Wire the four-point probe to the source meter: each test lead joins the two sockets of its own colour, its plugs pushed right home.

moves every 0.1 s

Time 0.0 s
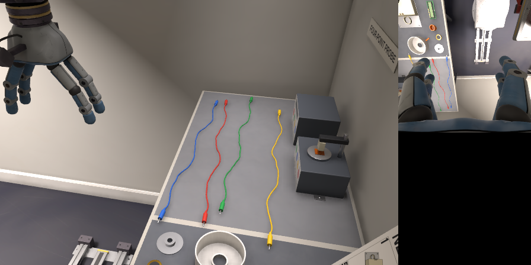C534 R438572380500600500402500521126t518426647i518574647m482574647r482426647e357461367

hold
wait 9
B502500498
B506500494
B512500488
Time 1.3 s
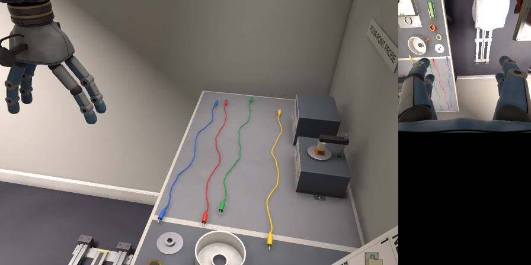C534 R438572380500600500402500522126t518426647i518574647m482574647r482426647e358461368

B518500482
B525501476
B531502470
B537502465
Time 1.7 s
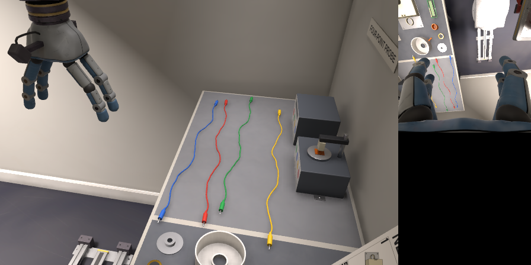C534 R445572383500600500404500529126t518426647i518574647m482574647r482426647e362461377

B543503460
B548506455
B553508450
B558510446
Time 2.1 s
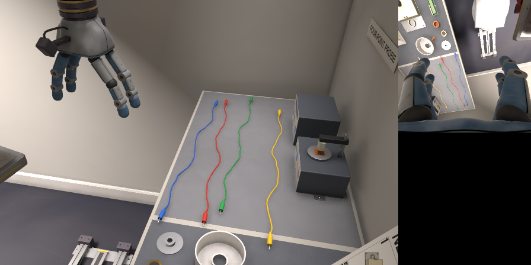C534 R455572389500600500409500542126t518426647i518574647m482574647r482426647e372461393

B562513443
B564517441
B566521439
B568524437
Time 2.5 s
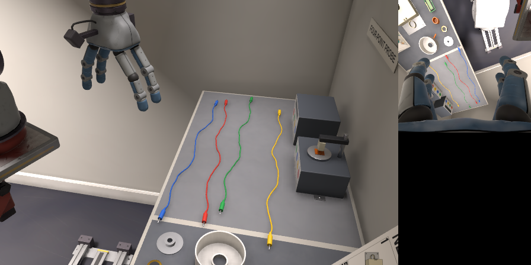C534 R463572397500600500417500556126t518426647i518574647m482574647r482426647e384461415

B568528436
B567532435
B566535435
B563537436
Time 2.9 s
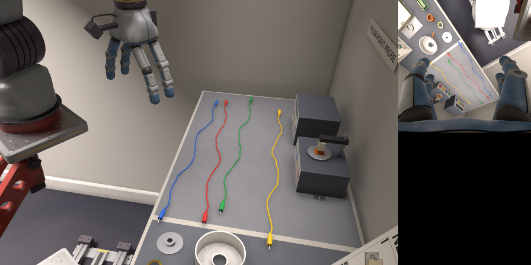C534 R471572407500600500431500572126t518426647i518574647m482574647r482426647e396461439

B560539438
B556540439
B551541442
B546541445
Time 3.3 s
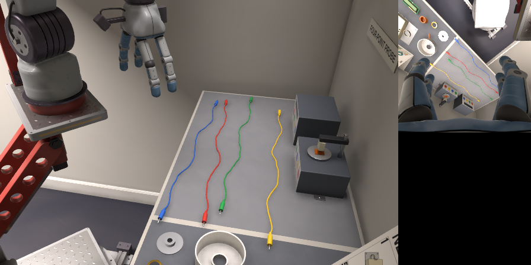C534 R473572415500600500445500583126t518426647i518574647m482574647r482426647e406461460

B541540448
B536538452
B531534456
B526531461
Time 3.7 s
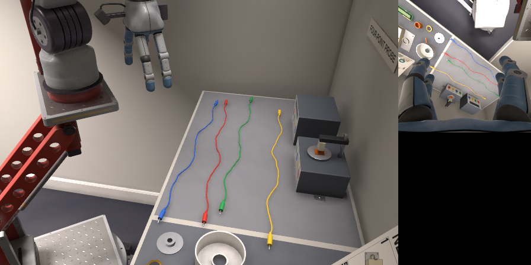C534 R473572421500600500457500590126t518426647i518574647m482574647r482426647e413461476

B521528467
B517524473
B514519478
B510513483
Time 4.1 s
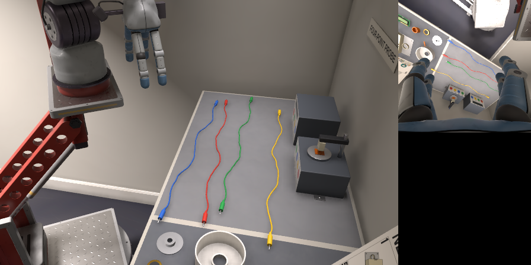C534 R471572425500600500464500593126t518426647i518574647m482574647r482426647e417461485

B505508490
B502504496
hold
hold
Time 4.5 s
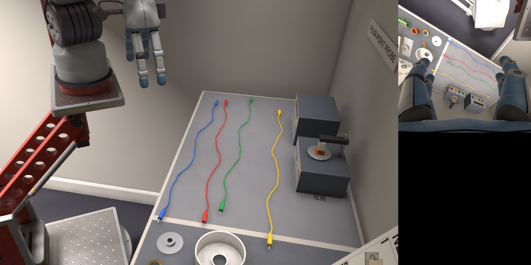C534 R471572425500600500465500594126t518426647i518574647m482574647r482426647e417461486

hold
hold
R505500511500503500500t500502500i500499500m500499500r500501500
R511501523500505500500t500505500i500495500m500495500r500505500
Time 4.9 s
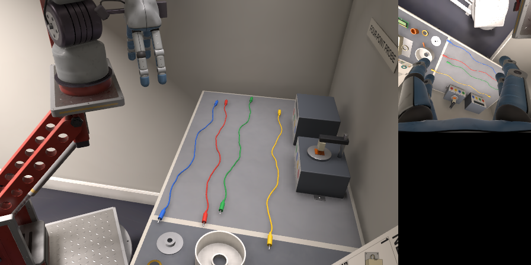C534 R472572428500600500468500595126t518427647i518573647m482573647r482427647e417461487

R517502533500507500500
R519504539500509500500t500504500i500496500m500496500r500504500
R519506544500511500500t500503500i500497500m500497500r500503500
R518508546500512500500t500507502i500488503m500488503r500512503
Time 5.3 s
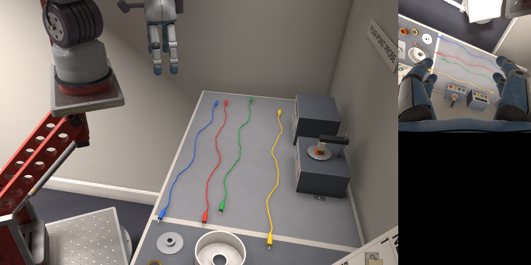C534 R479574443500600499479501598119t518433647i518568647m482568647r482432647e415460491

R518510547501512500500t500499500i500500499m500500499r500500499
R518512547501512500500t500499500i500499500m500499500r500501500
R518515546501512499500t500510502i500485502m500485502r500515502
R517518546501512499500t500500499i500502499m500502499r500498499
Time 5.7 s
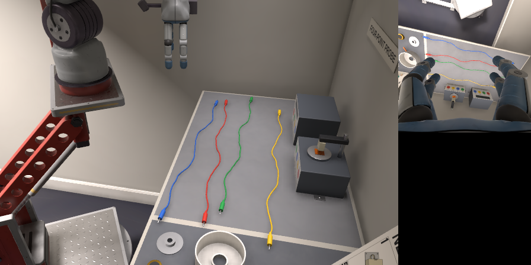C534 R487579463500600499497501600109t518436648i518561648m482561648r482439648e416460492

R516520545501511500500
R516521544501511500500t500494498
R514520540501510500500
R511518534500509499500
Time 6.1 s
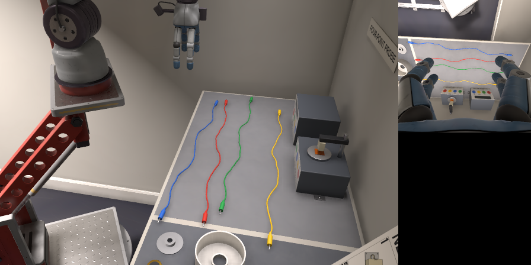C534 R493588483499600499514501599115t518434647i518566647m482566647r482434647e423461492

R508515527500507499500
R506512520501505500500
R504509513501503500500
R503505509501502500500
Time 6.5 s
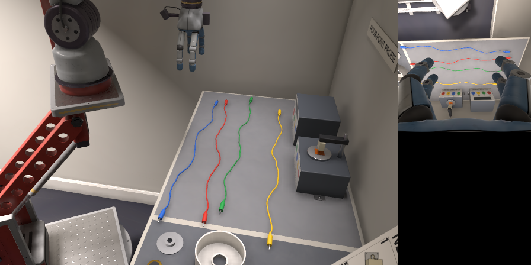C534 R495592490500600500521501598116t518434647i518566647m482566647r482434647e430462493

R501503506
R501502503
hold
R501500500
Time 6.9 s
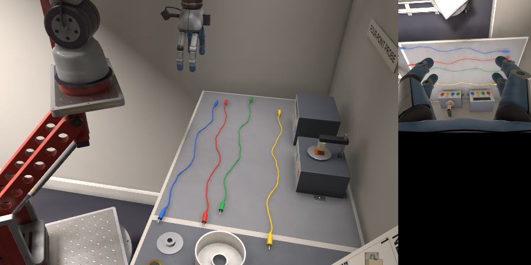C534 R496593492500600500522500598116t518434647i518566647m482566647r482434647e431462493

hold
hold
hold
R510507505500501500500t500505500i500496500m500496500r500504500
R522514510t500508500i500493500m500493500r500507500
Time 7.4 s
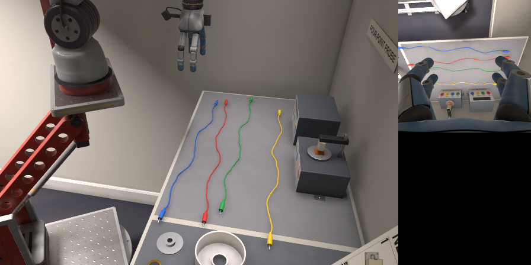C534 R496593492500600500522500598116t518434647i518566647m482566647r482434647e433463493

R533520515t500510500i500490500m500490500r500510500
R537523517t500509500i500489500m500489500r500511500
R542526519t500507500i500489500m500489500r500511500
R544527519500500499500t500505500i500489500m500489500r500511500
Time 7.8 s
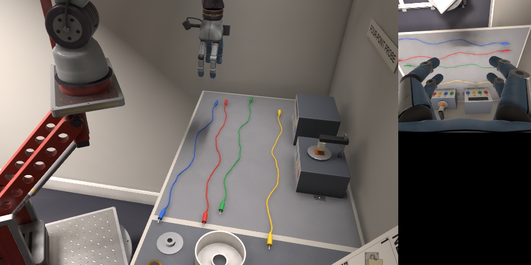C534 R513604499499600500522500597090t518447647i518552647m482552647r482448647e452469496

R544527520t500505500i500489496m500489496r500511496
R544527520t500506500i500488492m500488492r500512492
R544527519t500508499i500489488m500489488r500511488
R544527519t500508495i500490488m500490488r500510488
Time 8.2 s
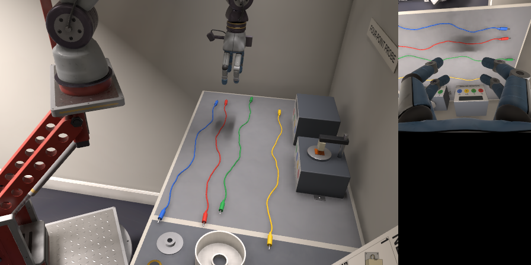C534 R532615508500600500522500597067t518454646i518537639m482537639r482463639e472480501

R543527520t500509492i500490492m500490492r500510492
R543526520t500509489i500490496m500490496r500510496
R544526520t500509488i500490498m500490498r500510498
R544527519500501499500t500509492i500494499m500494499r500506499
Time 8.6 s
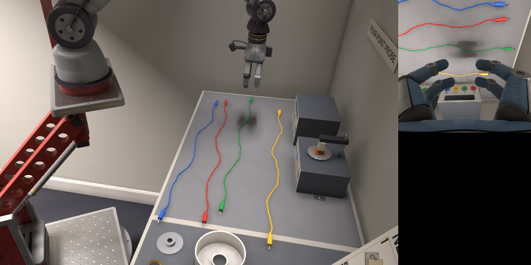C534 R550627517500600500523500597043t518466635i518525631m482525631r482475631e488494506

R544527519t500508496i500495500m500495500r500505500
R544527519t500507499
R543529519t500506500
R540530518t500506500
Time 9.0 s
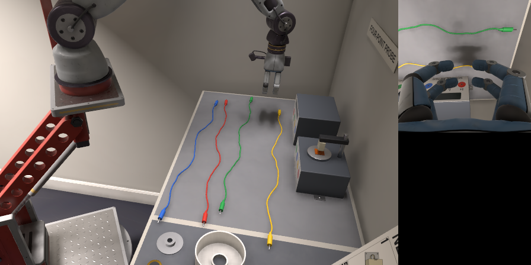C534 R569638525500600500523500597029t518476631i518520631m482520631r482479631e501512511

R534531516t500503499i500497498m500497498r500503498
R527531512t500501500i500500499m500500499r500500499
R518529508t500501500i500501500m500501500r500499500
R510524504
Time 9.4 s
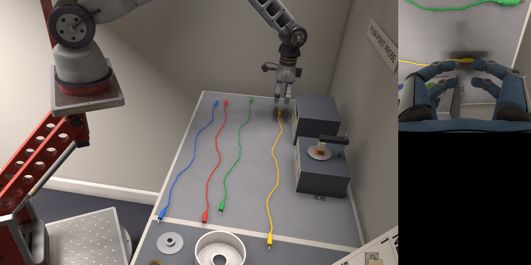C534 R581651530500600500523500597025t518479630i518520630m482520630r482480630e509530515

R504517502
R501511500
R500506500
R500503500
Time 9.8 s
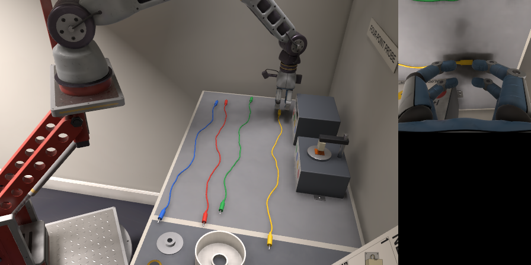C534 R582657531500600500523500597025t518479630i518521630m482521630r482479630e510534515

hold
hold
hold
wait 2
R499509496
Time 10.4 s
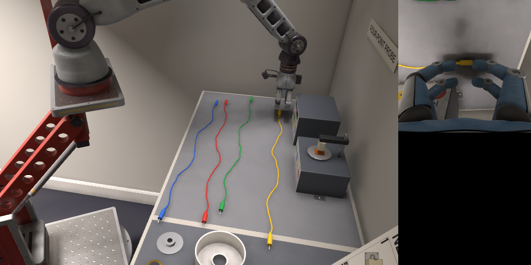C534 R582657531500600500523500597025t518479630i518521630m482521630r482479630e510534515

R497517493
R497519494
R499516497
R500512499
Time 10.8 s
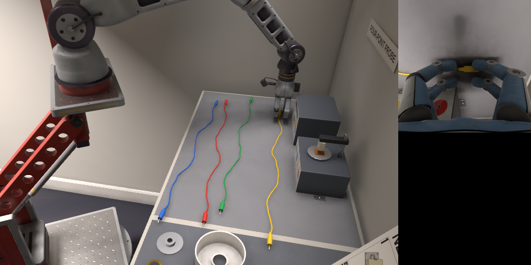C534 R581664529500600500523500597025t518479630i518521630m482521630r482479630e512538514

R499509500
R497504501
R494502502
R490500503
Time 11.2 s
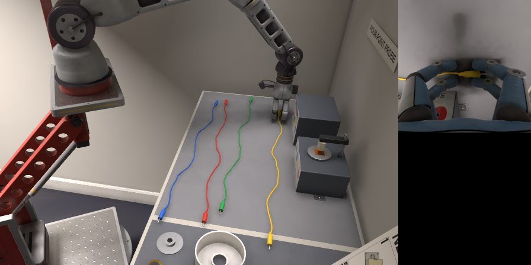C534 R579667529500600500523500597025t518479630i518521630m482521630r482479630e512539515

R488500503
R488500503
R489500502
R490500502
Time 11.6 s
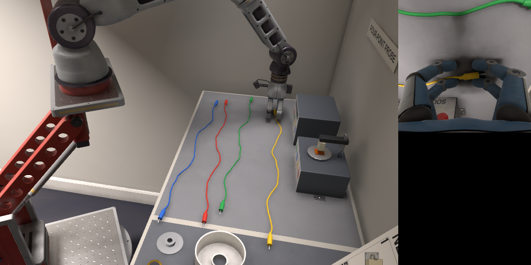C534 R574667530501600500523500597025t518479630i518521630m482521630r482479630e510536516

R493500502
R496500501
hold
hold
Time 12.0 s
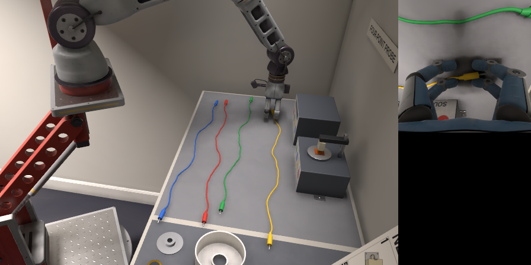C534 R572667530500600500523500597025t518479630i518521630m482521630r482479630e510534516

hold
R500487500500499500500
R500476500500497501500
R501478500499491500500
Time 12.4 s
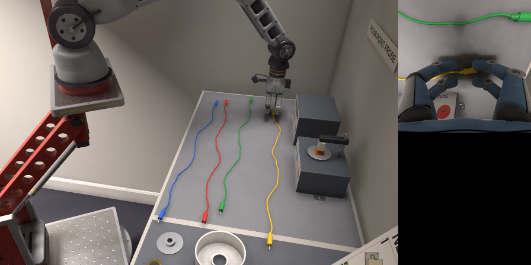C534 R572660530500600500520500598025t518479630i518521630m482521630r482479630e509531516

R501490499499486500500
R500496499499482501500
R500499499499481501500
R500500499499481500500
